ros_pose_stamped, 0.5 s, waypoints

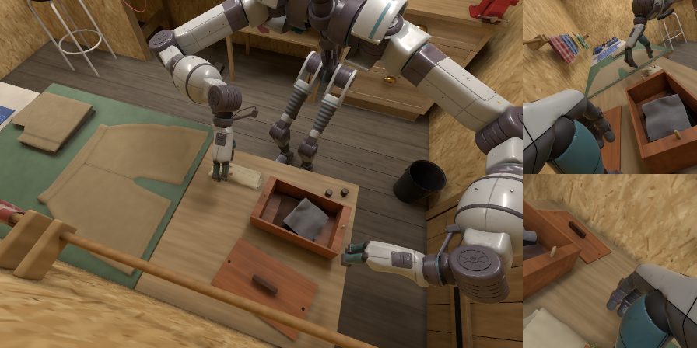R 667 -4 903, 2 1 -100, 92 39 2, 69, tips 21 13 153, 30 103 154, 6 103 154. L 709 520 989, 6 -16 -99, -39 90 -17, 44, tips 21 -26 153, 30 -90 155, 6 -90 154. Camera 974 356 1690, -40 -27 -88, -59 81 2
right_pose: {position: {x: 0.6666, y: -0.0043, z: 0.9029}, orientation: {x: 0.552, y: 0.834, z: 0.009, w: 0.007}}
right_gripper: {position: 0.0693}
right_thumb: {thumb_x: 0.0211, thumb_y: 0.0131, thumb_z: 0.1534}
right_index: {index_x: 0.0302, index_y: 0.1026, index_z: 0.1544}
right_middle: {middle_x: 0.0056, middle_y: 0.1029, middle_z: 0.1543}
left_pose: {position: {x: 0.7088, y: 0.5199, z: 0.9888}, orientation: {x: -0.203, y: 0.975, z: -0.084, w: 0.012}}
left_gripper: {position: 0.0442}
left_thumb: {thumb_x: 0.0214, thumb_y: -0.0256, thumb_z: 0.1530}
left_index: {index_x: 0.0298, index_y: -0.0900, index_z: 0.1546}
left_middle: {middle_x: 0.0056, middle_y: -0.0904, middle_z: 0.1542}

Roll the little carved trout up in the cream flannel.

right_pose: {position: {x: 0.6437, y: 0.0112, z: 0.8739}, orientation: {x: 0.573, y: 0.819, z: -0.002, w: -0.001}}
right_gripper: {position: 0.0697}
right_thumb: {thumb_x: 0.0212, thumb_y: 0.0128, thumb_z: 0.1533}
right_index: {index_x: 0.0301, index_y: 0.1028, index_z: 0.1544}
right_middle: {middle_x: 0.0056, middle_y: 0.1038, middle_z: 0.1543}
left_pose: {position: {x: 0.7090, y: 0.5199, z: 0.9885}, orientation: {x: -0.203, y: 0.975, z: -0.084, w: 0.011}}
left_gripper: {position: 0.0441}
left_thumb: {thumb_x: 0.0213, thumb_y: -0.0257, thumb_z: 0.1530}
left_index: {index_x: 0.0298, index_y: -0.0899, index_z: 0.1546}
left_middle: {middle_x: 0.0055, middle_y: -0.0908, middle_z: 0.1538}
